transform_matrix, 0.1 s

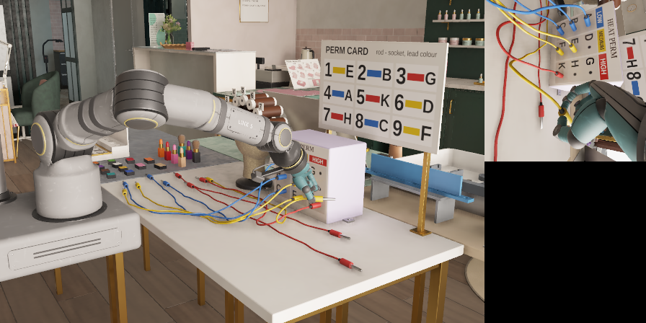R 563 -200 100, 32 -36 -88, 76 65 1, 2, tips 14 28 90, 19 48 92, 6 38 53. Base. Camera -204 -1055 486, 53 81 -25, 83 -55 0
matrix: -0.565 0.761 0.319 0.563 0.671 0.649 -0.359 -0.200 -0.480 0.011 -0.877 0.100; gripper: 0.002; thumb: 0.014 0.028 0.090; index: 0.019 0.048 0.092; middle: 0.006 0.038 0.053
base: 0.000 0.000 0.000

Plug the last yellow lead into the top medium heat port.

matrix: -0.700 0.602 0.383 0.557 0.534 0.798 -0.278 -0.157 -0.473 0.010 -0.881 0.112; gripper: 0.000; thumb: 0.017 0.035 0.087; index: 0.017 0.040 0.087
